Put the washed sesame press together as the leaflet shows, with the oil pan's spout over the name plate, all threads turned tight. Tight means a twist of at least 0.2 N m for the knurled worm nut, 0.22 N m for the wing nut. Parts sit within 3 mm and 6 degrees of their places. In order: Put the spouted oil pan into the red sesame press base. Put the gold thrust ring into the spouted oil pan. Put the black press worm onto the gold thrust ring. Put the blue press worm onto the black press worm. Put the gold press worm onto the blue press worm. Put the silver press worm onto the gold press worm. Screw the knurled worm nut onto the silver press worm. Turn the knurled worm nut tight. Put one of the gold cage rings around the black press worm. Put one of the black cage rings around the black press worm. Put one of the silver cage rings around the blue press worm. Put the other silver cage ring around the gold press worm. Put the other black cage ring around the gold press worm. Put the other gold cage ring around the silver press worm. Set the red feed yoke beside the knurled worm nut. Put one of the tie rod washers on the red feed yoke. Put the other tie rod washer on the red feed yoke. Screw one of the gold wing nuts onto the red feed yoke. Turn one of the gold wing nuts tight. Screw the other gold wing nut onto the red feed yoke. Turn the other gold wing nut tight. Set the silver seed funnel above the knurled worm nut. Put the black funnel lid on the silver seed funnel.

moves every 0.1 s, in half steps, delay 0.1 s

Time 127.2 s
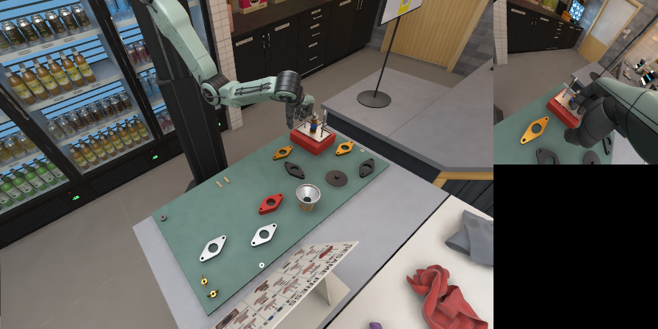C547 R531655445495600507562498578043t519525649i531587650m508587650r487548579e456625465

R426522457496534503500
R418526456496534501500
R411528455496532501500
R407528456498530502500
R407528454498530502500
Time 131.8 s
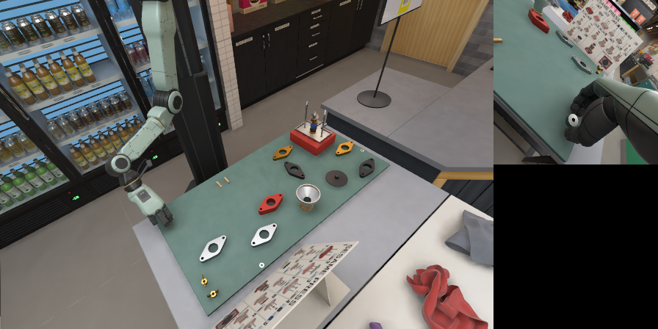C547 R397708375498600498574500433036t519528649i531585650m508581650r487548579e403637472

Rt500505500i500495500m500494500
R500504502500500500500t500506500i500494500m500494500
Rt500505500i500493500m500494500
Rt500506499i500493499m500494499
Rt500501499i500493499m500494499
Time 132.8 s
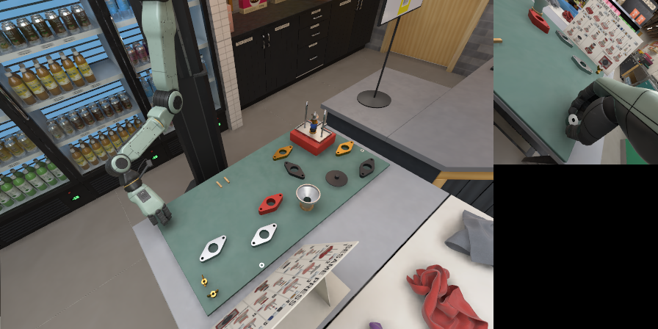C547 R397708375498600498574500433020t519533649i531573650m508571650r487548579e403637472

Rt501513497i499497499m499494498
Ri499496499r500500496
Rt501512497i499495498m499494497r500500497
Rr500500497
Rm500494498r500501497
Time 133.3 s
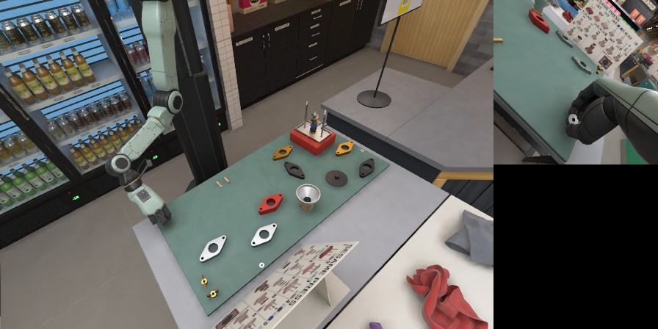C547 R397708375498600498574500433018t519535648i530573650m508569650r487548574e403637472

hold
R500500500r500501497
R500488500
R504470501r500501497
R517444508
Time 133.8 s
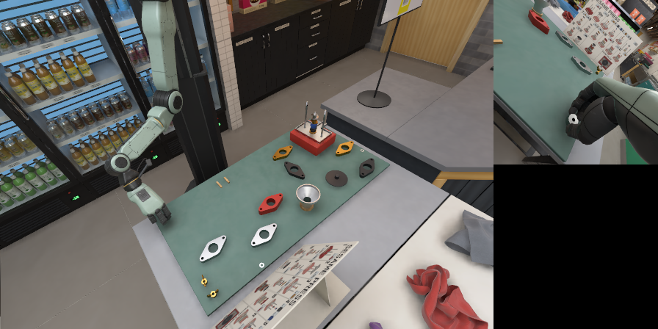C547 R397706375498600498574500433017t520535648i530573649m508569650r486550570e403637472

R535432518500498500500
R552446525500486500500t500512497r500501499
R565466532500472498500
R576474538502468498500
R586474541502470500500
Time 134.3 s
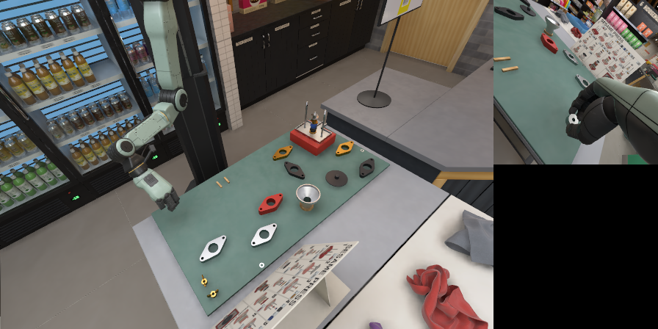C547 R410692382498600497583500444017t519535648i530573649m508569650r486551568e407639478

R593472546502470500500
R593472548502468498500
R593474548502468498500
R591474546502470498500
R591472544502470498500
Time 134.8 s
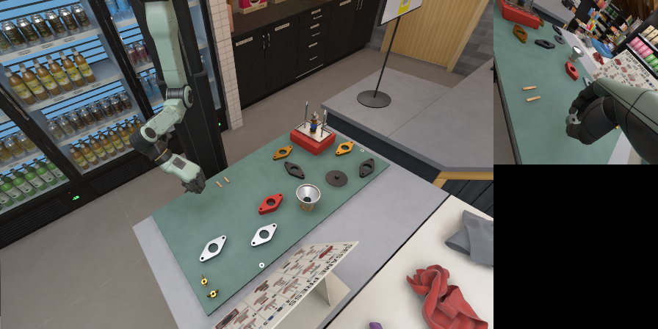C547 R435685394498600496595501470017t519535648i530573649m508569650r486551568e412640484

R593472544502470498500
R593472546502470498500
R593472546502470498500
R593472546500470498500
R593472546502468498500
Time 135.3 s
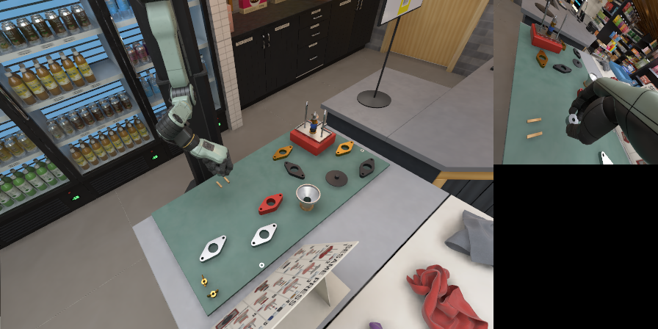C547 R460677407499600496600501498017t519535648i530573649m508569650r486551568e416640486

R593472544502468498500t499511497i500495499
R593472544502470498500
R593472546502470498500
R593472546502470498500
R593472546502470498500
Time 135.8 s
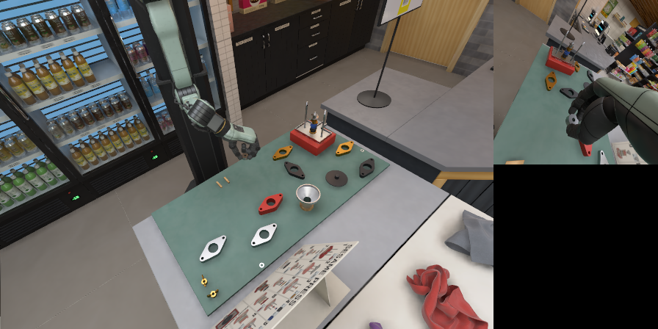C547 R485669419500600497596501527017t519535648i531573650m508570650r486551568e422639482

R593472546502470498500
R593472544502470498500
R593472544502470498500
R593470546502468498500
R591472546500468498500
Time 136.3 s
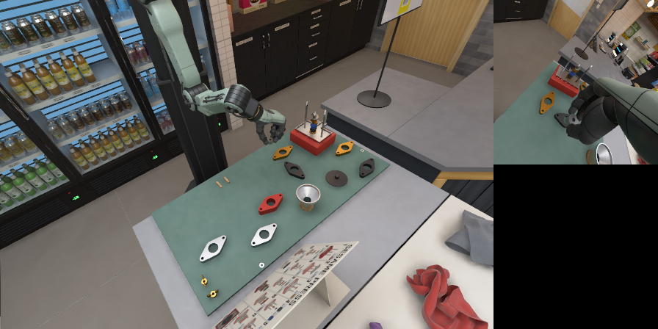C547 R511662432501600497585501553017t518535648i531573650m508570650r486551568e434636475

R581478546500466498500
R571484545502466500500
R571486549502470498500
R576490558502476498500
R576496569502478500500
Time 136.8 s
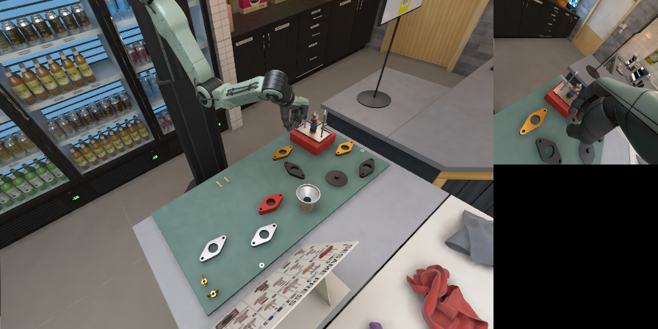C547 R533657445502600498565500576017t518535648i531573650m508570650r486551568e451629470

R574500573500478498500
R571506577500476498500
R565510580500472498500
R561512581502472498500
R554512574502476498500
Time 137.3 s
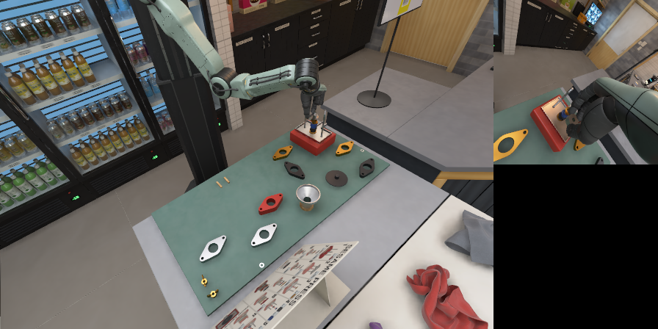C547 R552658467502600498544501590017t518535648i531573650m508570650r486551568e466623474

R540510555500482498500t501511498m500493497
R525506533500490498500
R510502515
R503498504502498498500
hold
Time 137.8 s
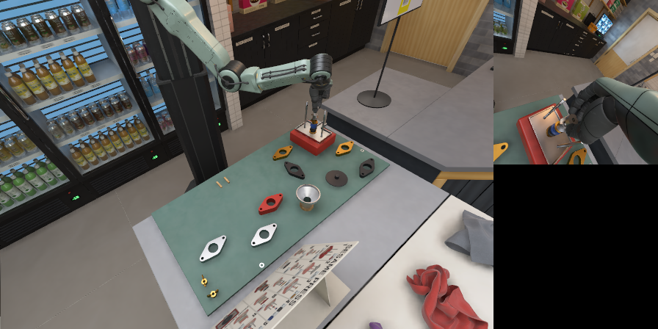C547 R560660478503600499533500594017t519535649i531573650m508570650r486551568e474618477

R500500498500500500500
hold
hold
hold
hold
R498500500
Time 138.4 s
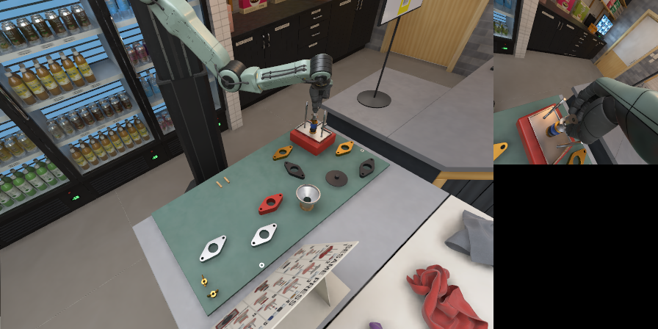C547 R560660477503600499533500594017t519535649i531573650m508570650r486551568e474618477

R500504502
R502508502
R502510502
R500510502
R500510500
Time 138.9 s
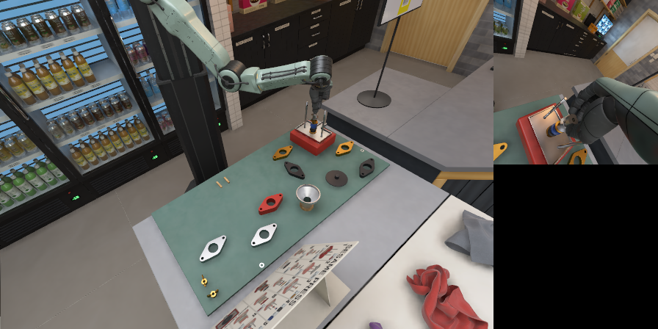C547 R561662478503600499533500594017t519535649i531573650m508570650r486551568e474618478

R500508500
R500508500
R500506500
R500502500
hold
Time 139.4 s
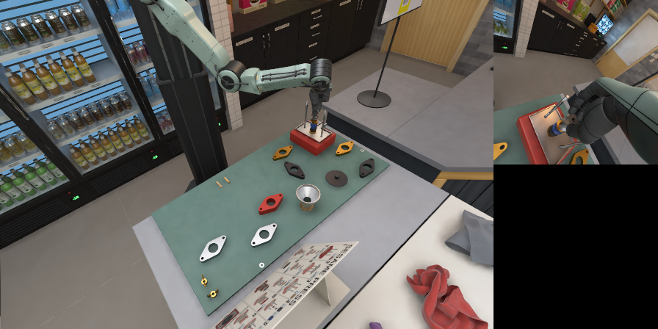C547 R561664478503600499533500594017t519535649i531573650m508570650r486551568e474619478

hold
R498500500
R500502500500502500500
R500502500500510500500
R500502500500518500500t502512497
R500500500500520500500
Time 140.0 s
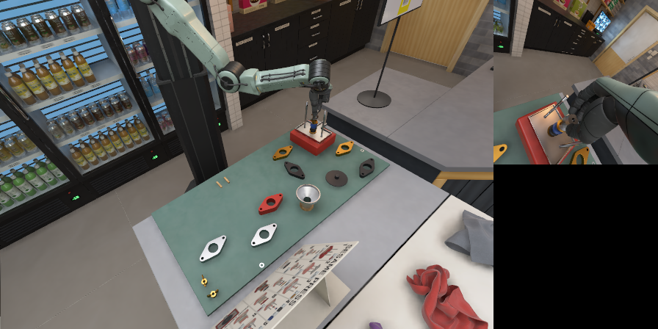C547 R561665478503600499538500593017t519535649i531572650m508569650r486551568e473619478

R500500500500522500500
R500500500500522500500
R500500500500522500500
R498500500500522500500
R498500500500522500500
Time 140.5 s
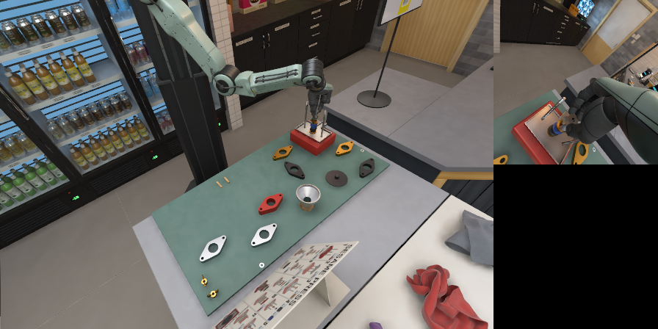C547 R561665478502600498556500583017t519535649i531573650m508569650r486551568e468623480

R500500500500522500500
R500500500500520500500
R498500500500512498500
hold
hold
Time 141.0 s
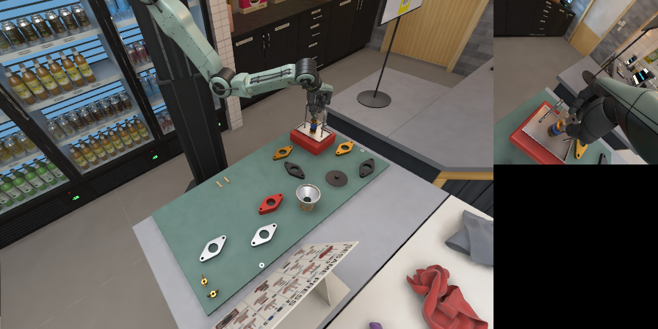C547 R561665478503600498569499572017t519535649i531573650m508569650r486551568e463627482

Rt501509498i499496499m500495498
Rt500503499i500499499m500498499
Rt500499500i500501500m500501500
hold
Rt500499500i500501500m500501500
Ri500501500m500501500
Rt500497500i500503500m500503500
Rt500494500i500506500m500509499r500499503
Rt500492500i500509500m500515499r500498507
Rt500493500i500510500m500513500r500497508
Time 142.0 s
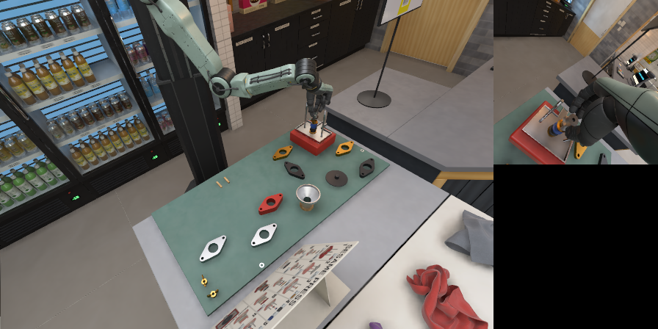C547 R561665478503600498569500572031t519529649i531579650m508577650r486551570e463627482

Rt501496500r500499507
Rt501500500m500502500r500499505
Rr500500503
R505500505t500501500
R506500513
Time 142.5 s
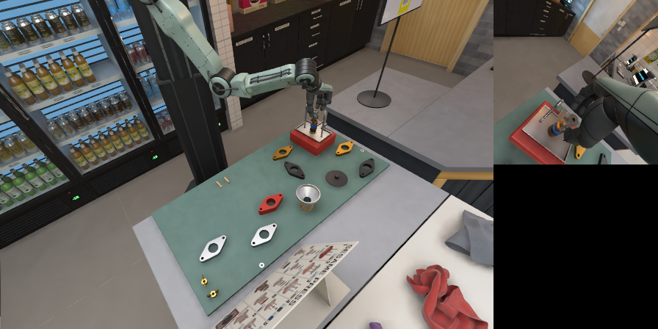C547 R561665478503600498569500572044t520525649i531587650m508587650r487548579e463627482

R503500526
R501500536
R507500537
R516500532500500500500t500505499
R527500521t499507499
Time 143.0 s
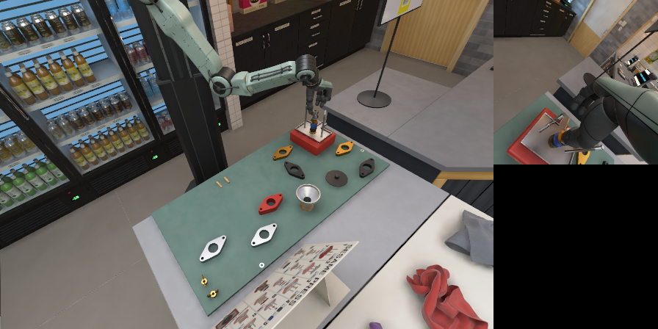C547 R562665485502600498569500572049t521519649i531587650m508587650r487548579e463627485

R533500508t498509499
R535498491t495508499
R531498476t492505499
R516500466
R499502464t494496500
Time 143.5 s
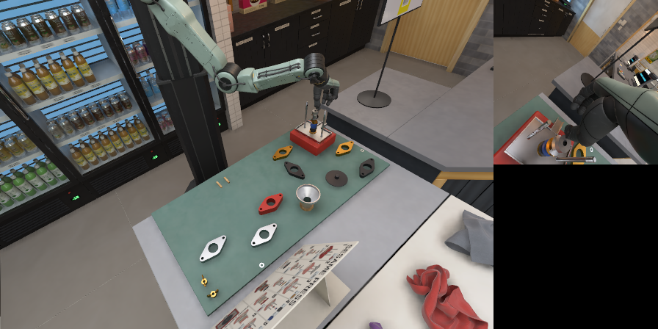C547 R570665485502600498569500572036t521532648i531587650m508588650r487548579e469624485

R484502470t496493501
R473502477t498491501
R466502490t501489502
R464502505t504490502
R472500520t507493501
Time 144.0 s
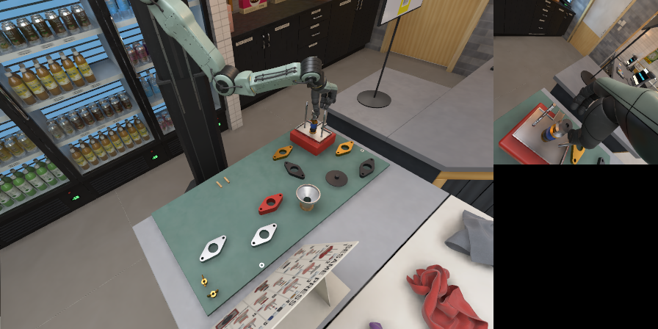C547 R565665479503600498569500572044t512524648i531587650m508587650r487548579e467625482

R482500531t508498501
R500500532t506502500
R514502530t504505500
R525500519t501506500
R531500506t499508499
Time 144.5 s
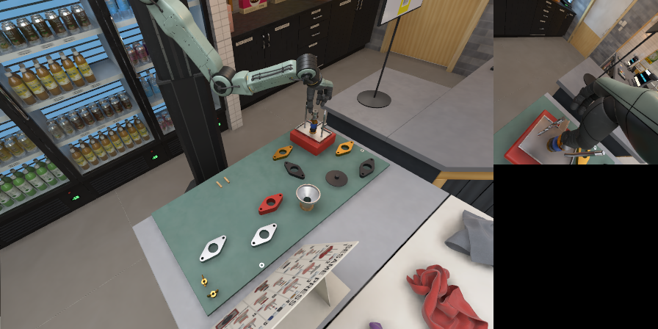C547 R563665487502600498569500572051t523518649i531587650m508587650r487548579e464627486

R533500492t497509499
R529500478t492508499
R518500465
R503502461t490498500
R485502466t492494500
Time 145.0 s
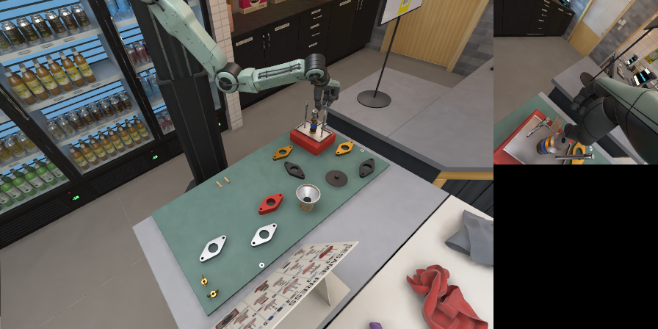C547 R570665484502600498569500572034t522534647i531587650m508587650r487548579e470623484

R472502473t495490501
R464502491t499489502
R464502505t503489502
R472502520t506493501
R484502530t508498501
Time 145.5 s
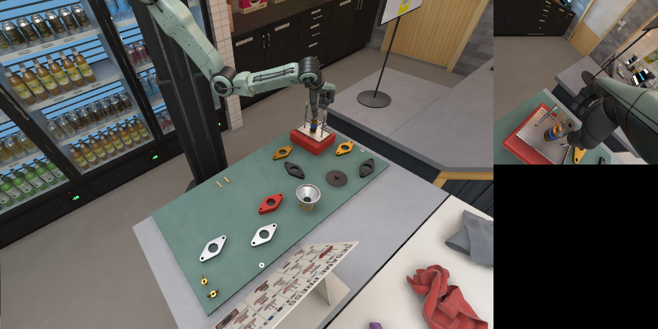C547 R563665480503600498569500572047t512521649i531587650m508587650r487548579e465626483

R498500533t508502500
R512500529t506506500
R525500519t504509499
R533500508t500510499
R533500494t497510499
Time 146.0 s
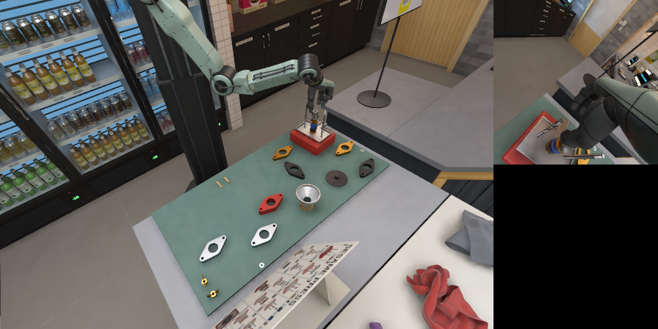C547 R565666487502600498569500572049t526519649i531587650m508587650r487548579e465626486

R529500478t493509499
R518500465t490505500
R503500461t490499500
R485502466t491494501
R472502473t494491501
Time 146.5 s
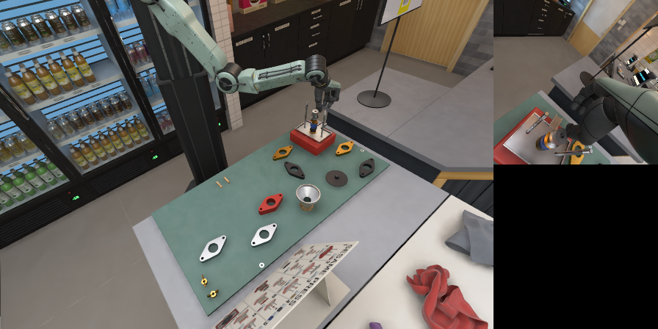C547 R569665482502600498569500572033t519535647i531587650m508588650r487548579e470623483

R464502491t498488502
R465502507t502489501
R472502520t507492501
R482502529t509497501
R498502533t509501501
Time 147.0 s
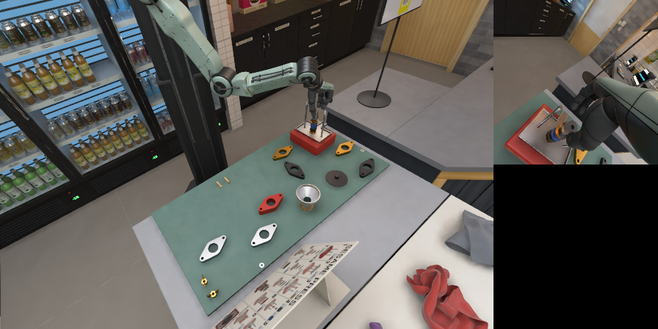C547 R562666482503600498569500572050t513518648i531587650m508587650r487548579e464627483

R512502533t508505500
R525500521t505509500
R531500508t501511499
R533500492t498511499
R527500478t494508499
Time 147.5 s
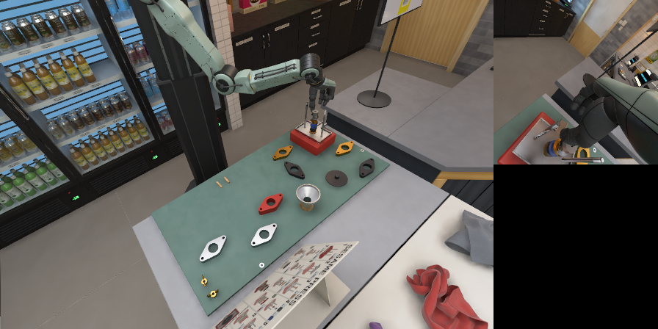C547 R567666488502600498569500572045t527524649i531587650m508588650r487548579e466626486

R516500466t492503500
R501500462t491498500
R485502466t492494501
R473502475t495490501
R464502491t499487502
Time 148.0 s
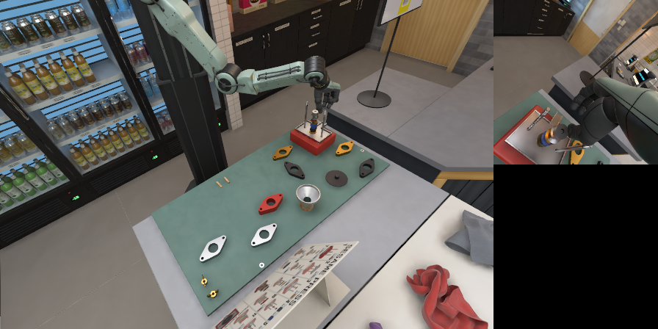C547 R568666480503600498569500572033t516536647i531587650m508587650r487548579e469623483

R464502503t502487502
R474504505t507490502
Rt509496501
Rt507499500
Rt502503499
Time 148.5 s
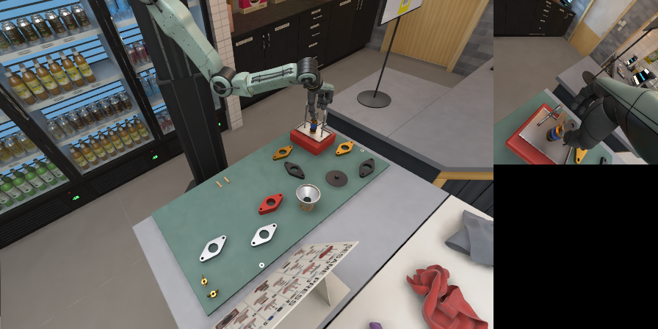C547 R562666480503600498569500572049t519520649i531587650m508588650r487548579e464626483

R500500500t500505499
R494498513t499506500
R492498527t499506500
R502500534t501507500
R514500532t502509499
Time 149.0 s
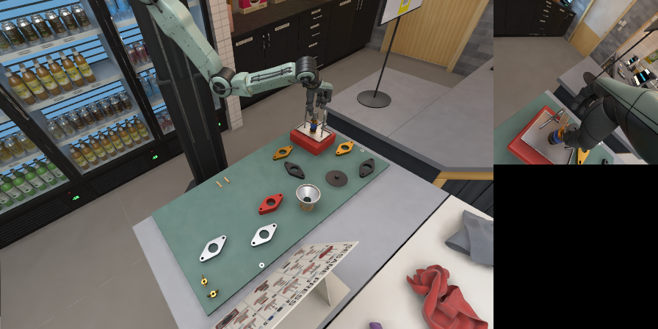C547 R562666483502600498569500572049t518519649i531587650m508587650r487548579e463627484

R527500523t500511499
R535502507t498511498
R535500491t496508499
R527500476t494503499
R512500470t497498500
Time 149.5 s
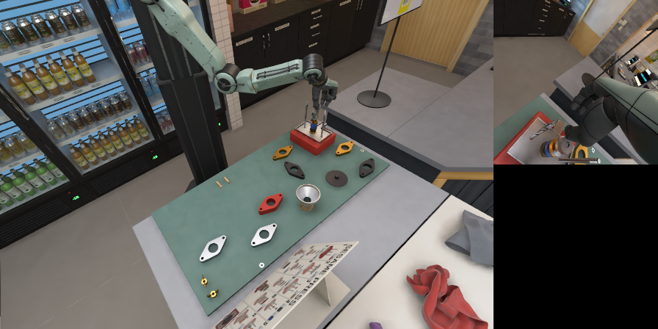C547 R569666486502600498569500572037t521532648i531587650m508588650r487548579e468624485

R498500468t498495501
R484498474t499493501
R473500479t500490502
R465504493t502488502
R462504505t504486502
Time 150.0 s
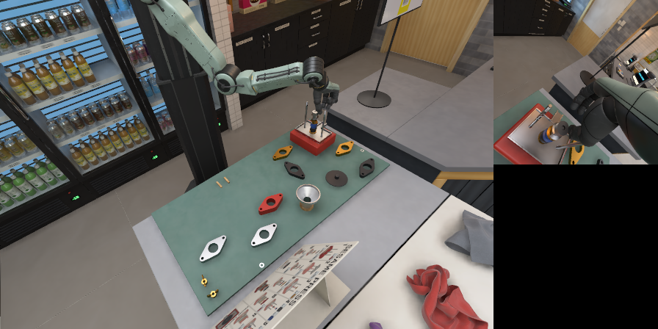C547 R567665480503600498569500573034t514534647i531587650m508587650r487548579e468624482

R466504519t508485502
R474506532t513486503
R493506537t513495501
R512500533t507501500
R525502521t501505500
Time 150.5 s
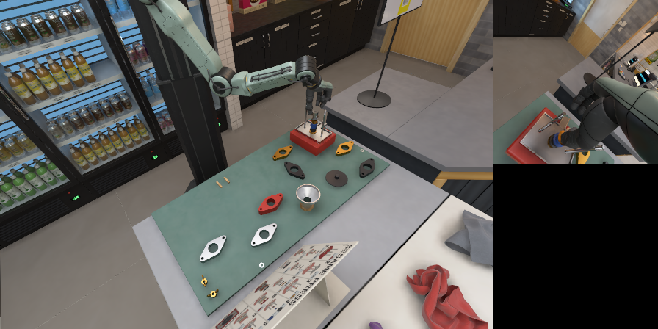C547 R562666485503600498569500573052t523517649i531587650m508588650r487548579e463627485

R531502506t497507500
R529498490t495507500
R525496478t491508499
R520498467t490509499
R513498460t483508499
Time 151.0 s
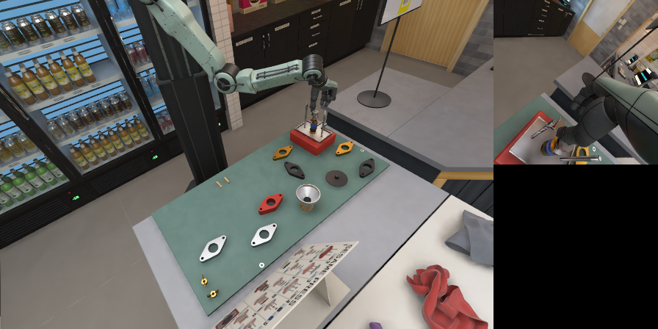C547 R568666486501600498570500572047t535521649i531587650m508588650r487548579e468624485

R503498459t479506499
R491498463t472502499
R482498472t472497500
R480498483t469491501
R483498494t472484501
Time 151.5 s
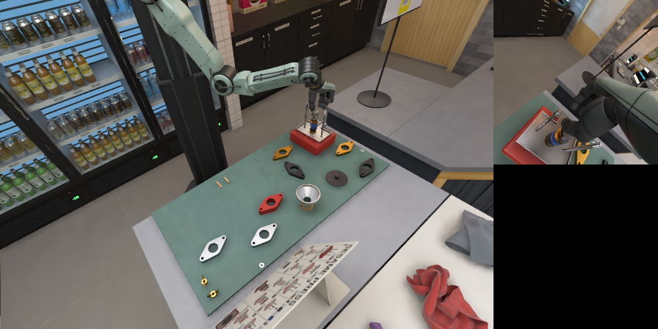C547 R563667483502600498570500572028t532541646i531587650m508588650r487548579e466626484

R491496505t469480500
R504496512t471477500
R516496512t474477499
R529496504t478479498
R538496495t480483497
